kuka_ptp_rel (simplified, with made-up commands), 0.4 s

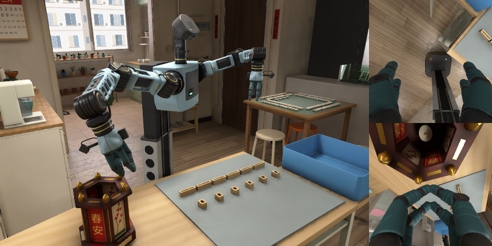R joints 51 119 -79 55 -39 84 -6, 170 -735 231, 32 18 -93, -48 87 0, 0, tips 18 -6 131, 19 5 131, -19 6 132, -19 -5 132. L joints 108 41 -90 107 -73 98 -24, 430 129 291, 0 0 -100, 0 -100 0, 112, tips 19 66 131, 19 -66 131, -19 -66 131, -19 66 131. Torso joints 755. Base. Camera 606 -1351 620, -35 88 -32, 93 37 -1

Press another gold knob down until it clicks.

R: PTP_REL {A1 0.40, A2 -1.42, A3 -0.25, A4 -0.06, A5 -0.68, A6 -5.34, A7 11.67}
R: SET_thumb({thumb_x 0.0, thumb_y -8.8, thumb_z 3.7})
R: SET_index({index_x 0.0, index_y 12.0, index_z 6.0})
R: SET_middle({middle_x 0.0, middle_y 12.9, middle_z 6.0})
R: SET_ring({ring_x 0.0, ring_y -12.0, ring_z 6.0})
L: PTP_REL {A1 0.09, A2 -0.14, A3 0.05, A4 -0.14, A5 0.09, A6 0.10, A7 0.03}
SET_torso({t1 -0.9})
